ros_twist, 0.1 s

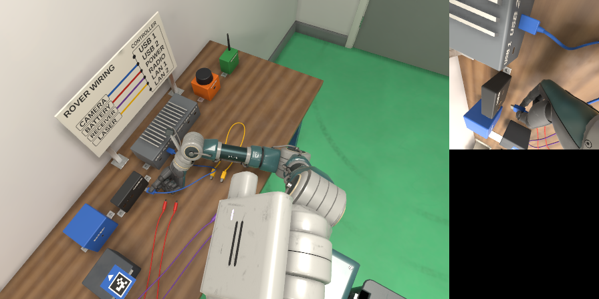R 537 -66 889, 33 93 -13, 5 -15 -99, 0, tips 17 35 125, 16 55 126, 7 45 63, -10 43 56, -22 42 51. Base. Camera 66 55 1804, 32 -35 -88, -85 -52 -11

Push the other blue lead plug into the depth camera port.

twist: {linear: {x: 0.016, y: 0.001, z: -0.038}, angular: {x: 0.40, y: 0.08, z: -0.44}}
gripper: {position: 0.000}
thumb: {thumb_x: 0.000, thumb_y: 0.000, thumb_z: 0.000}
index: {index_x: 0.000, index_y: 0.000, index_z: 0.000}
middle: {middle_x: 0.000, middle_y: 0.000, middle_z: 0.000}
ring: {ring_x: 0.000, ring_y: 0.000, ring_z: 0.000}
little: {little_x: 0.000, little_y: 0.000, little_z: 0.000}
cmd_vel: {linear: {x: 0.000, y: 0.000}, angular: {z: 0.00}}
